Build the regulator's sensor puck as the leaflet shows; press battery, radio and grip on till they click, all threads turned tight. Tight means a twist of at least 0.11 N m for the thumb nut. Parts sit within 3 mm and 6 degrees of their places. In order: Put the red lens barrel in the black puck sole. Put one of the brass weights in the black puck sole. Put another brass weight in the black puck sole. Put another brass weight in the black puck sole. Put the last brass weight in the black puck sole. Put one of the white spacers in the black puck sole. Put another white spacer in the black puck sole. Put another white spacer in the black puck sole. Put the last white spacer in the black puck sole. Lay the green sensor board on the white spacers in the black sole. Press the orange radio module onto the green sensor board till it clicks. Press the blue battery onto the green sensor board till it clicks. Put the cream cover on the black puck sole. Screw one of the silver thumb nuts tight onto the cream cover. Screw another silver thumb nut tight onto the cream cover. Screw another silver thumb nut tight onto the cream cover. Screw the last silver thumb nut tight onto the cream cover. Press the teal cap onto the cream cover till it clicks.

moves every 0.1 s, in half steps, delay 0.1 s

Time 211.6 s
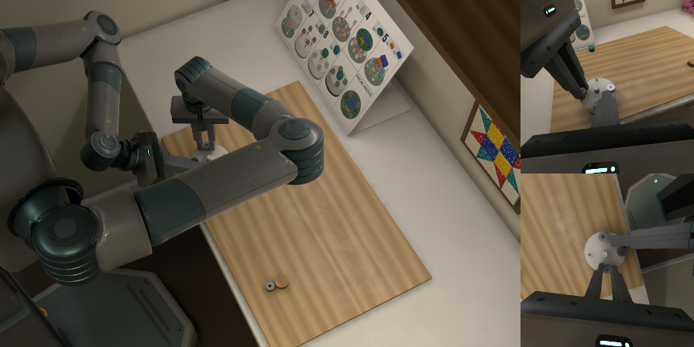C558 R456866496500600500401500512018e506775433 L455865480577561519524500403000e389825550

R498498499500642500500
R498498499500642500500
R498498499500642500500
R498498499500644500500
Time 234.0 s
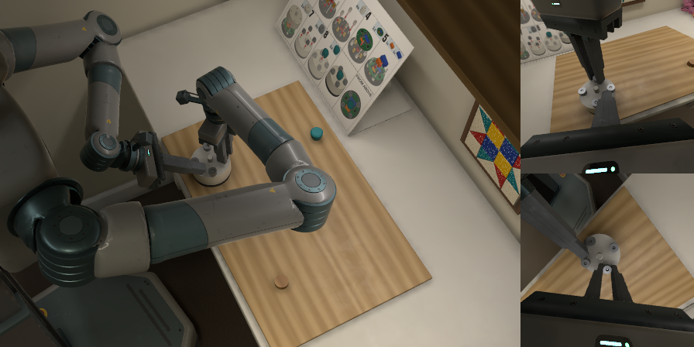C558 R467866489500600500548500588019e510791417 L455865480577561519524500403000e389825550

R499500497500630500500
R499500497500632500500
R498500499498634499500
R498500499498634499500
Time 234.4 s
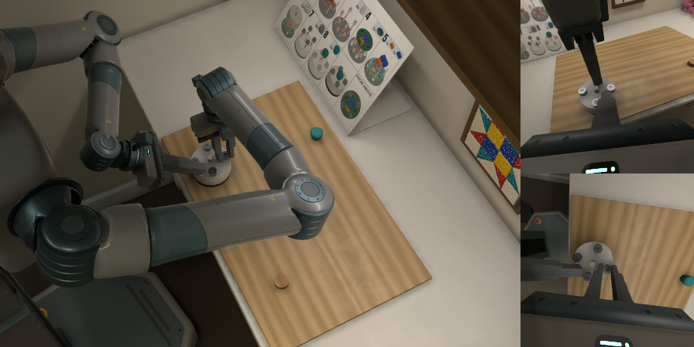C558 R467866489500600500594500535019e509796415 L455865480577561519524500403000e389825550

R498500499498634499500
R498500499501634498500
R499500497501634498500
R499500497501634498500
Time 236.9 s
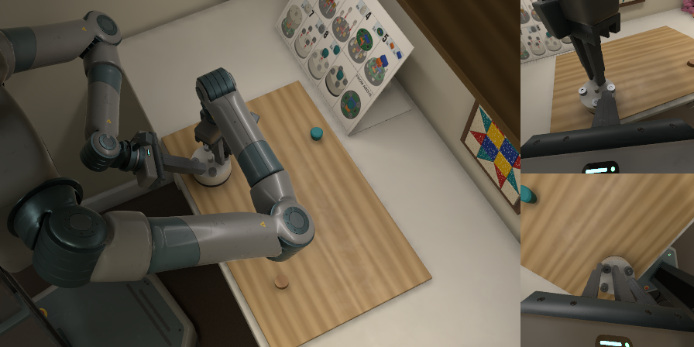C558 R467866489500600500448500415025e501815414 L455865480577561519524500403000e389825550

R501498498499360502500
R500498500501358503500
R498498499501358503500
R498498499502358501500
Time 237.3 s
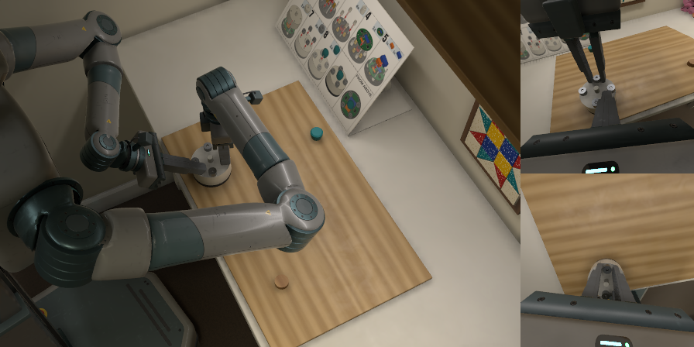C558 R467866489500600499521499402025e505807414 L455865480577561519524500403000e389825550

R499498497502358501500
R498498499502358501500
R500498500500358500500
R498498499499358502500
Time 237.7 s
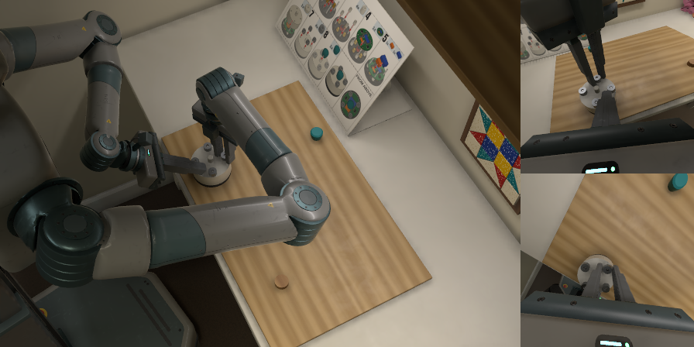C558 R467866489500600500585500448025e508800415 L455865480577561519524500403000e389825550

R500498500499358502500
R498498499499358502500e510462508
R498498499502358501500
R498498499502358501500
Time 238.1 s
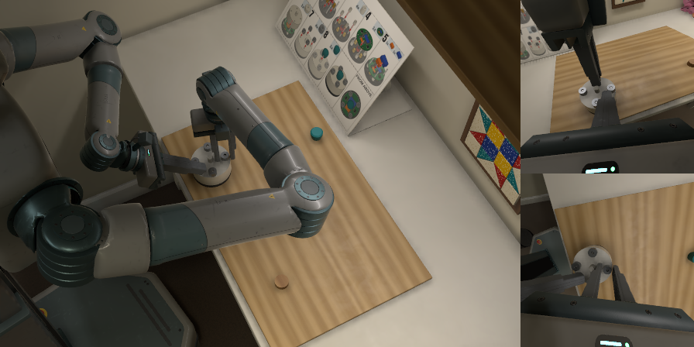C558 R467866489500600500597500525025e509794416 L455865480577561519524500403000e389825550

R500498500502358501500
R498498499499358502500
R499498497500358500500
R498498499500358500500
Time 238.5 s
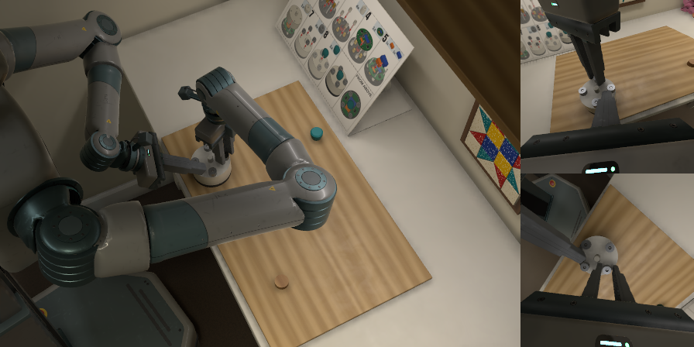C558 R467866489500600500549500587025e510789417 L455865480577561519524500403000e389825550

R501498498500358500500e505464508
R498500499500358500500
R500498500500358500500
R498500499499356502500
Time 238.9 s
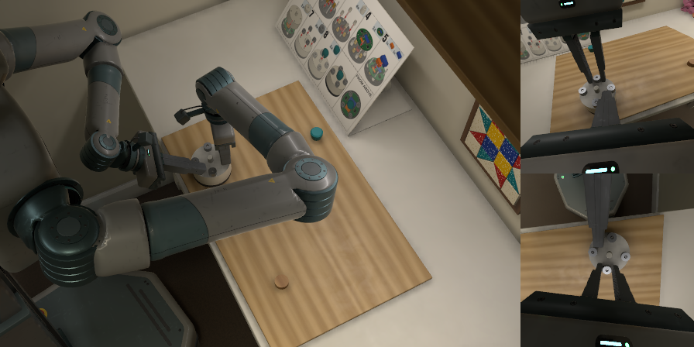C558 R467866489500600500471500596025e511783418 L455865480577561519524500403000e389825550

R500498500499356502500
R499500497500358500500
R498498499500358500500
R498498499500358500500
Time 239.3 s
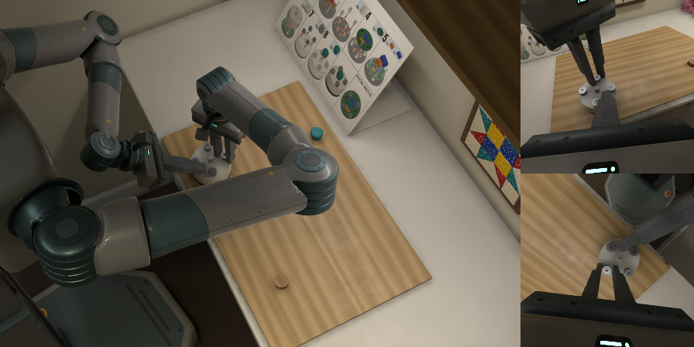C558 R467866489500600500410500544025e511779420 L455865480577561519524500403000e390825550

R498498499500382500500
R500498500500424500500
hold
hold
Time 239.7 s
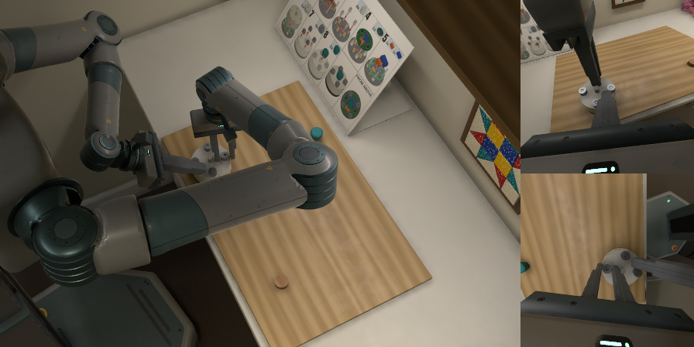C558 R467866489500600500403500477025e511776421 L455865480577561519524500403000e390825550

hold
hold
R498498499500500500489
hold
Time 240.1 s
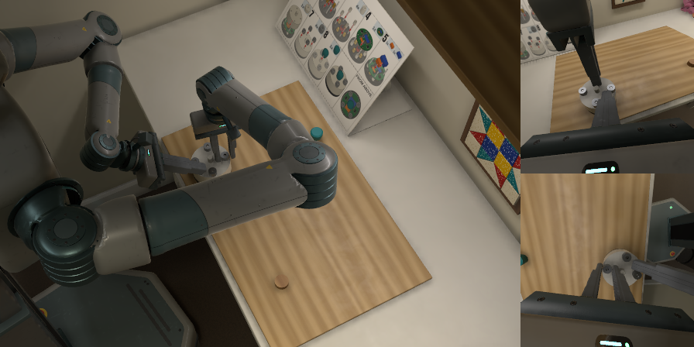C558 R467866489500600500404500473025e511776421 L455865480577561519524500403000e390825550

hold
hold
R499498497500508500494
R499498497500546500500e501500498
R499498497500590500500
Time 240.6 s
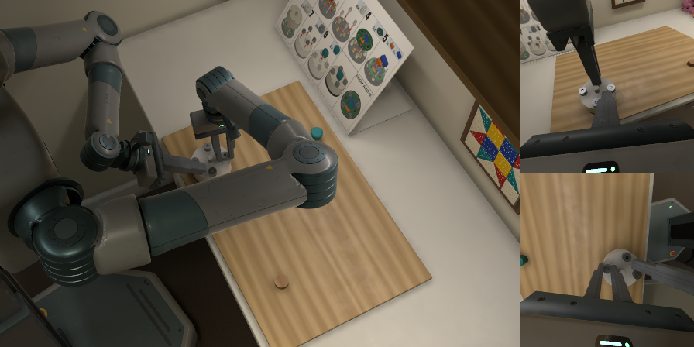C558 R467866489500600500403500475019e511776421 L455865480577561519524500403000e390825550

R498498499500622500500
R498498499500636500500
R498498499500640500500
R496498499500642500500
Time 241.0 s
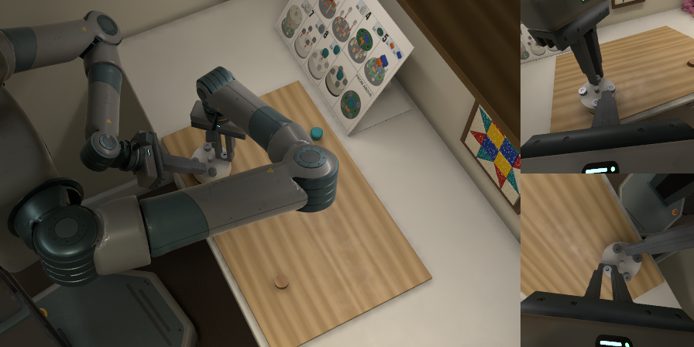C558 R467866489500600500408500539019e511778420 L455865480577561519524500403000e389825550

R496498499500642500500
R496498499498642499500
R496500499498642499500
R496500499498644499500
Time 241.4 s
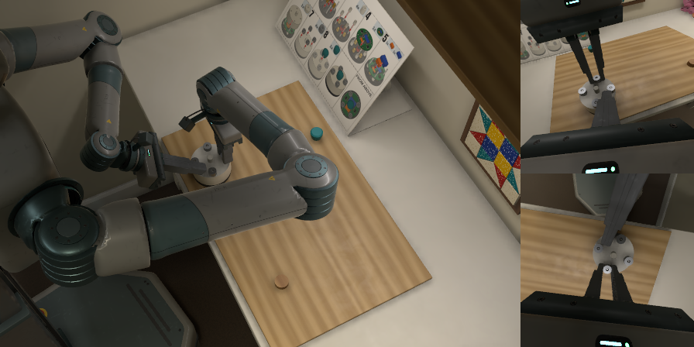C558 R467866489500600500465500593019e511782419 L455865480577561519524500403000e390825550

R496500499500644500500
R496498499500642500500
R496498499500642500500
R496498499500642500500
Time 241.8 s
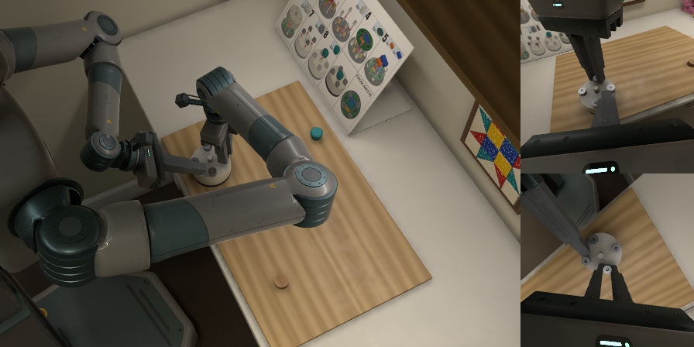C558 R467866489500600500543500590019e511787417 L455865480577561519524500403000e389825550

R496498499500642500500
R498498499500642500500e494528493
R498498499500642500500
R498498499500642500500
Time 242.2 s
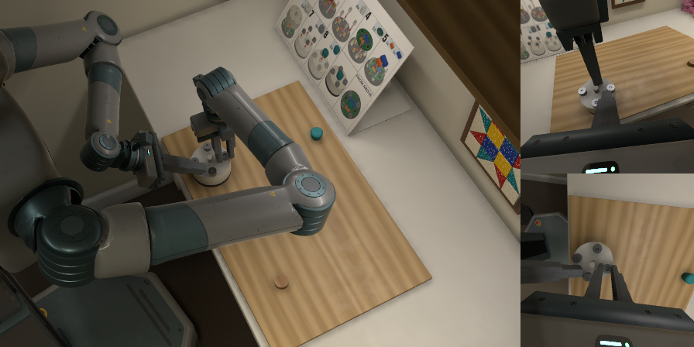C558 R467866489500600500595500531019e510793416 L455865480577561519524500403000e389825550

R498498499499642497500
R498498499499642497500
R500498500499644497500
R500498500501644498500
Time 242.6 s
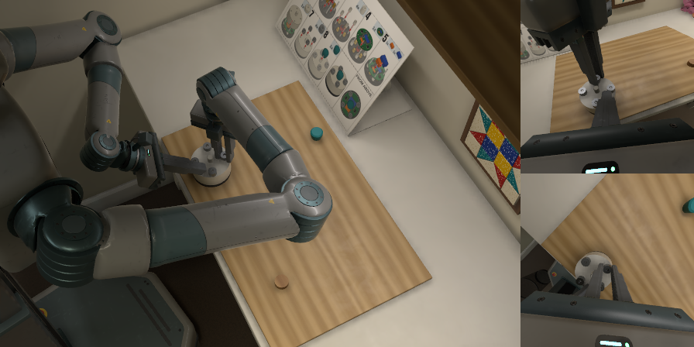C558 R467866489500600500588500453019e508798415 L455865480577561519524500403000e389825550

R500498500501644498500
R500498500501642498500
R500498500498642499500
R501498498498642499500
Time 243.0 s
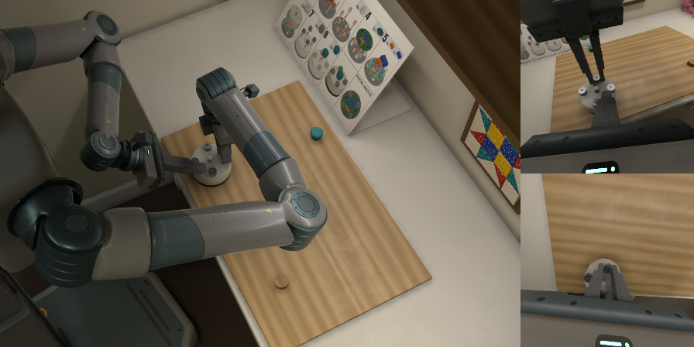C558 R467866489500600500527500404019e506805414 L455865480577561519524500403000e389825550

R501498498498642499500
R499498497499634497500
R499498497499598497500
hold
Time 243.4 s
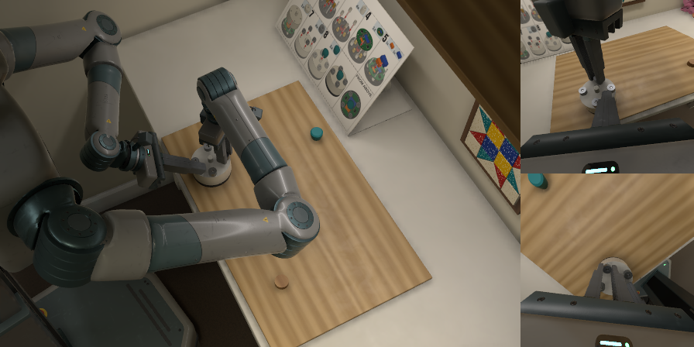C558 R467866489500600500451500413019e502813413 L455865480577561519524500403000e389825550

R499498497500520500500
hold
hold
hold
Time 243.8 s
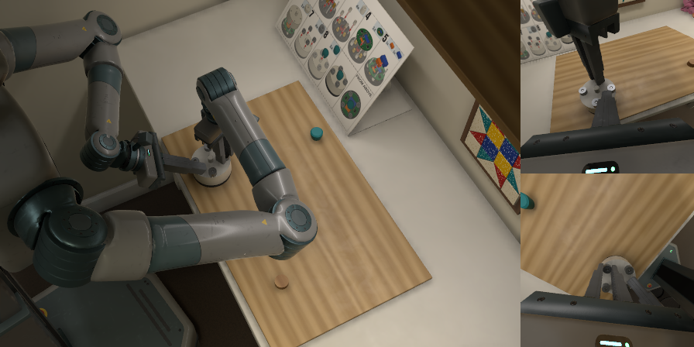C558 R467866489500600500438500422019e501815413 L455865480577561519524500403000e389825550

R498498499500500500510
R498498499500500500506
hold
hold
R498500499500476500500
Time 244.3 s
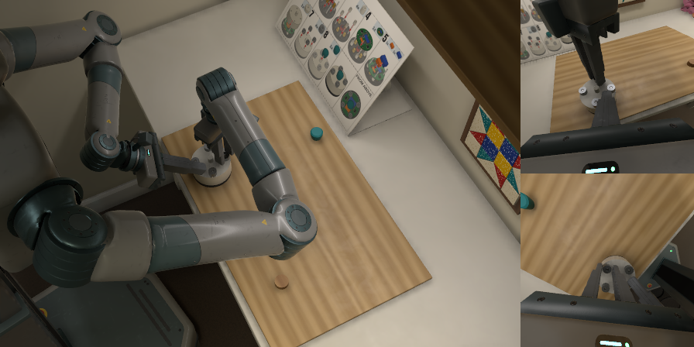C558 R467866489500600500438500422025e501815413 L455865480577561519524500403000e389825550

R498500499500432500500e516470502
R501498498500392500500
R501498498499368502500
R498498499499360502500
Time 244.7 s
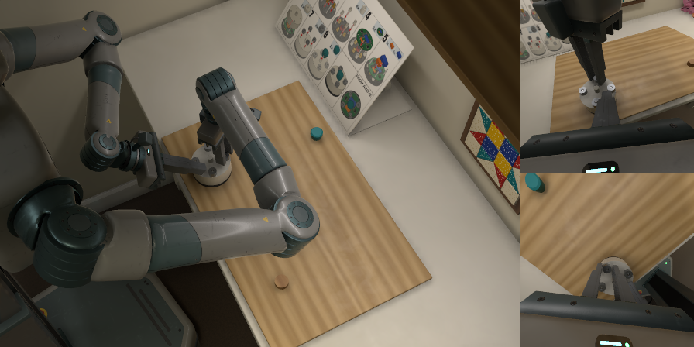C558 R467866489500600500463500407025e503811414 L455865480577561519524500403000e389825550

R498498499499358502500
R498498499502358501500
R500498500501358503500
R500498500501358503500
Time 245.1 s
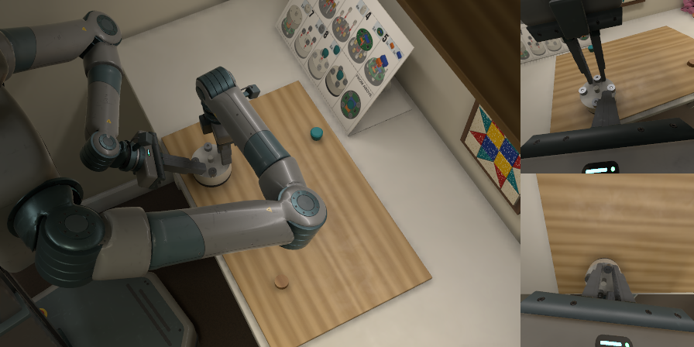C558 R467866489500600500540499409025e506804415 L455865480577561519524500403000e389825550

R500498500499358502500
R498498499502358501500
R499498497502358501500
R499498497502358501500
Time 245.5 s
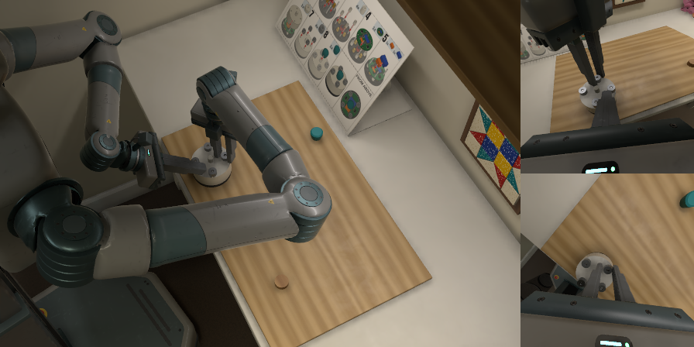C558 R467866489500600500594500466025e508798416 L455865480577561519524500403000e389825550

R499498497500358500500e510460508
R498498499500358500500
R497498501499358502500
R498498499499358502500
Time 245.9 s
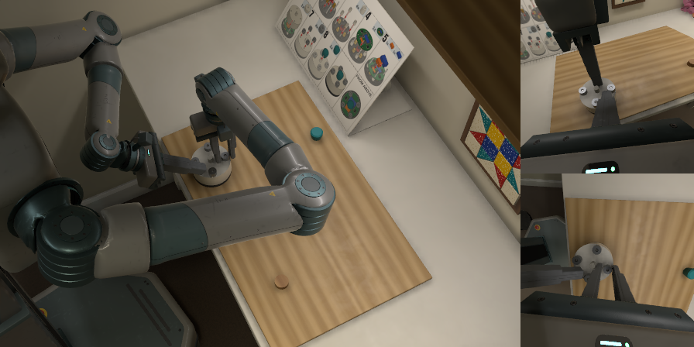C558 R467866489500600500590500544025e510792416 L455865480577561519524500403000e389825550

R500498500499358502500
R501500498500358500500
R500498500500358500500
R498498499500358500500
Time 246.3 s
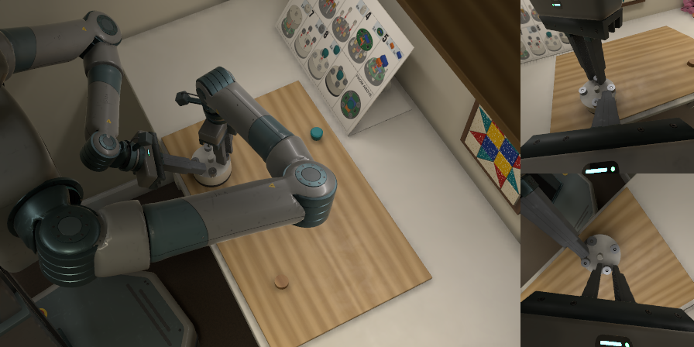C558 R467866489500600500530500595025e511787418 L455865480577561519524500403000e389825550

R498498499499358502500e503468510
R498498499499358502500
R498498499499356502500
R498498499502356501500
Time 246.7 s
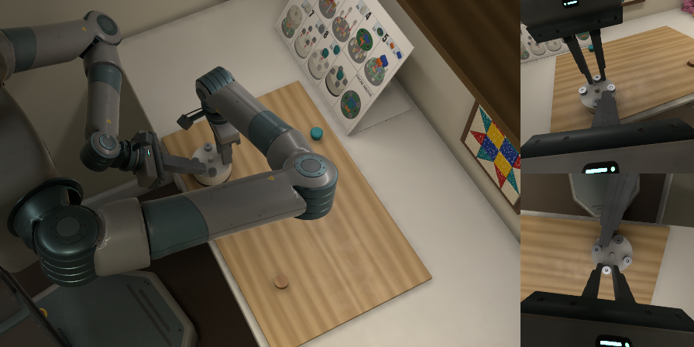C558 R467866489500600500452500588025e511782419 L455865480577561519524500403000e389825550

R498500499502358501500
R500498500500358500500
R500498500500358500500
R498498499500382500500
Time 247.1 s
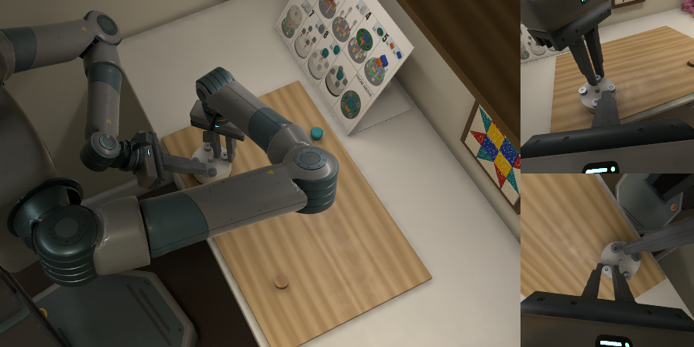C558 R467866489500600500403500526025e511778420 L455865480577561519524500403000e389825550

R499498497500424500500
hold
hold
hold
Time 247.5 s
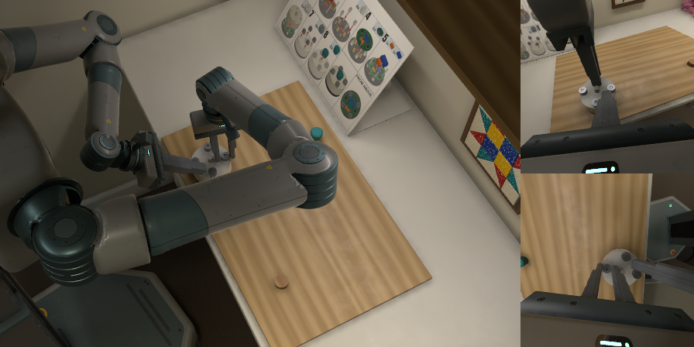C558 R467866489500600500404500473025e511775421 L455865480577561519524500403000e389825550

hold
R498500499500500500489
hold
hold
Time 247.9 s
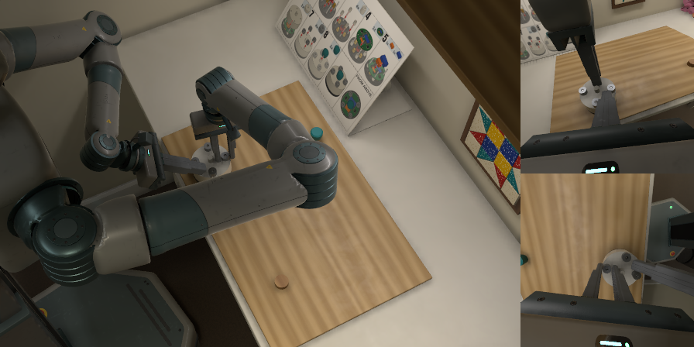C558 R467866489500600500404500473019e511775421 L455865480577561519524500403000e389825550

hold
R498500499500508500500e499498504
R498500499500546500494e500502500
R498500499500588500500
R498500499500622500500
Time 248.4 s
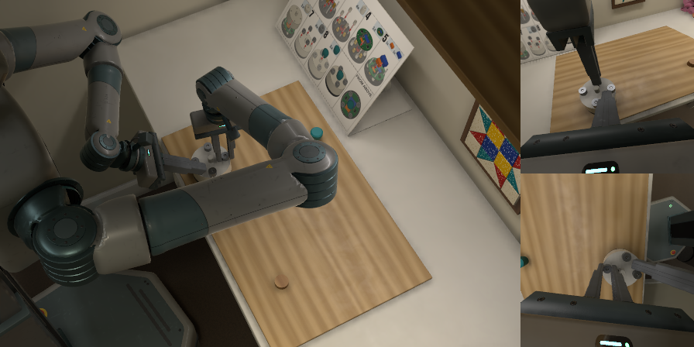C558 R467866489500600500402500478019e511775421 L455865480577561519524500403000e389825550

R498500499500638500500
R496500499500642500500
R496500499500644500500
R496500499500642500500
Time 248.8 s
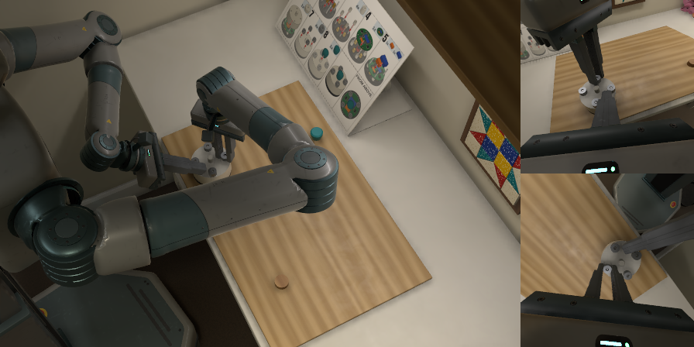C558 R467866489500600500412500548019e511779420 L455865480577561519524500403000e389825550

R496500499500642500500
R496500499500642500500
R496500499500644500500
R496500500500644500500e495528496
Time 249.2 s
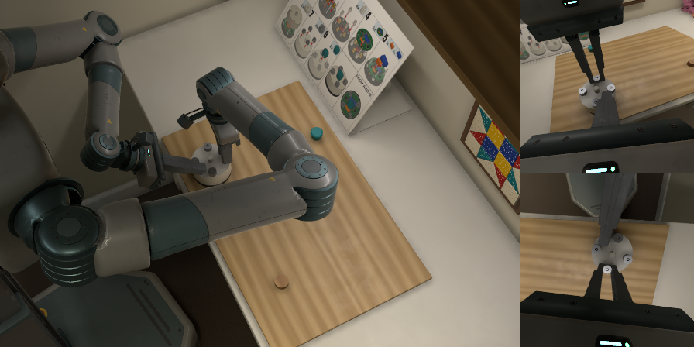C558 R467866489500600500474500597019e511783418 L455865480577561519524500403000e389825550

R496498500500644500500
R496498500500642500500
R496498500500642500500
R496500500500642500500
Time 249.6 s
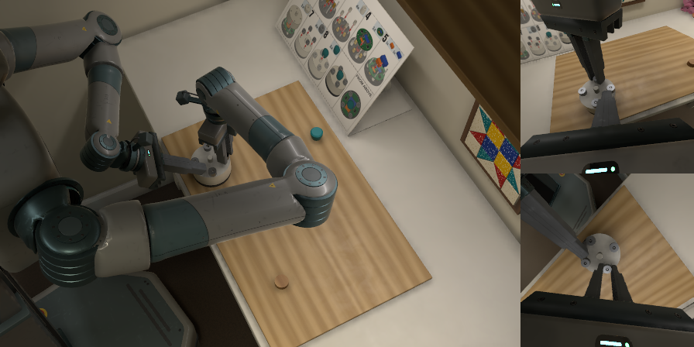C558 R467866489500600500552500585019e510788417 L455865480577561519524500403000e389825550

R498500499500644500500
R498498499500644500500
R498498499500644500500
R498498499501644498500
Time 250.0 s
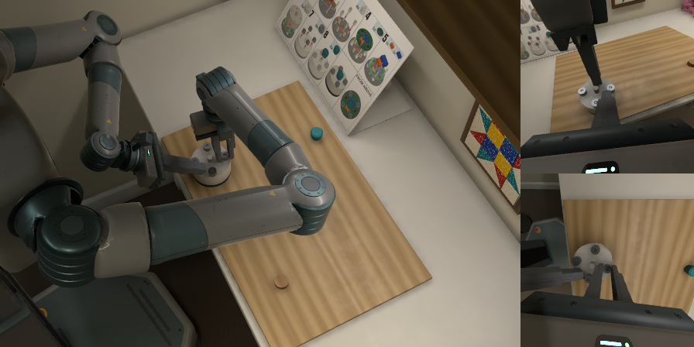C558 R467866489500600500598500522019e509794416 L455865480577561519524500403000e389825550

R498498499501644498500
R500498500501642498500e489534496
R500500500501642498500
R500498500498642499500
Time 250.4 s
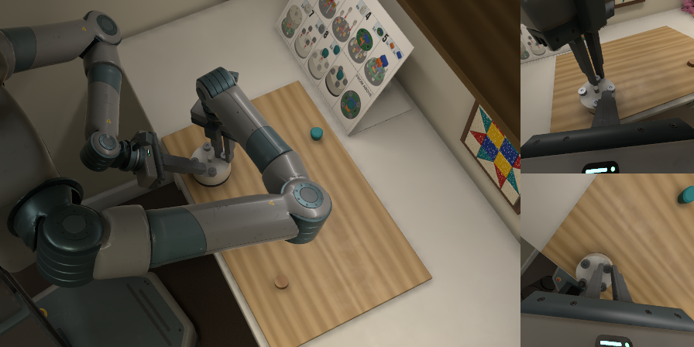C558 R467866489500600500583500444019e508800415 L455865480577561519524500403000e389825550

R500498500498642499500
R501498498498642499500
R501498498499642497500
R501498498499644497500
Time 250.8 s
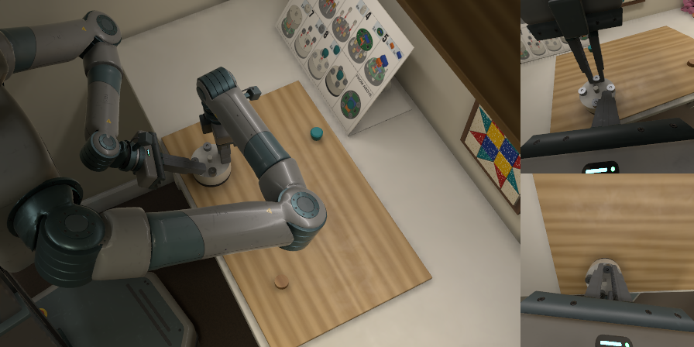C558 R467866489499600500517500401019e505806414 L455865480577561519524500403000e389825550

R499498497499636497500
R499498497498598499500
R499498497500554500500
hold
